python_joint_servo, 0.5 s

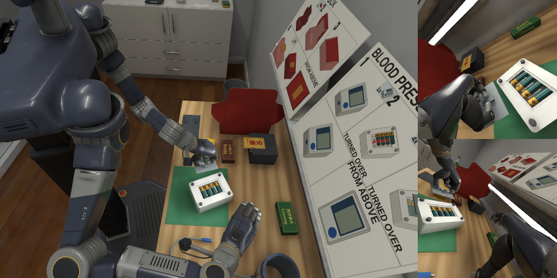R joints -67 -53 92 83 115 -72 -83, 373 -421 898, 33 29 -90, 68 59 44, 96, tips 15 -24 116, 21 118 117, 4 118 118, -12 119 114, -28 113 96. L joints -40 26 -32 87 -21 -96 64, 362 -145 852, 0 0 -100, -100 4 0, 2, tips 18 -33 106, 19 -56 108, 6 -45 63, -10 -42 56, -22 -42 51. Torso joints 596. Base. Camera 187 -625 1606, 23 61 -76, 95 -32 3
right.servo_j([-1.166, -0.920, 1.613, 1.455, 2.008, -1.256, -1.452])
right.gripper.move(0.096)
right.move_thumb(0.015, -0.024, 0.116)
right.move_index(0.021, 0.118, 0.117)
right.move_middle(0.004, 0.118, 0.118)
right.move_ring(-0.012, 0.119, 0.114)
right.move_little(-0.028, 0.113, 0.096)
left.servo_j([-0.700, 0.461, -0.554, 1.527, -0.361, -1.668, 1.115])
left.gripper.move(0.002)
left.move_thumb(0.018, -0.033, 0.106)
left.move_index(0.019, -0.056, 0.108)
left.move_middle(0.006, -0.045, 0.063)
left.move_ring(-0.010, -0.042, 0.056)
left.move_little(-0.022, -0.042, 0.051)
torso.move(0.596)
base.move(0.000, 0.000, 0.000)

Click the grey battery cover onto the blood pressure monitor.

right.servo_j([-1.165, -0.920, 1.612, 1.459, 2.007, -1.254, -1.449])
right.move_middle(0.004, 0.119, 0.118)
right.move_ring(-0.012, 0.118, 0.115)
right.move_little(-0.028, 0.115, 0.093)
left.servo_j([-0.951, 0.729, -0.515, 1.085, -0.303, -1.638, 1.394])
left.gripper.move(0.000)
left.move_thumb(0.017, -0.035, 0.104)
left.move_index(0.020, -0.051, 0.106)
left.move_middle(0.007, -0.045, 0.063)
left.move_ring(-0.011, -0.042, 0.057)
left.move_little(-0.021, -0.041, 0.051)
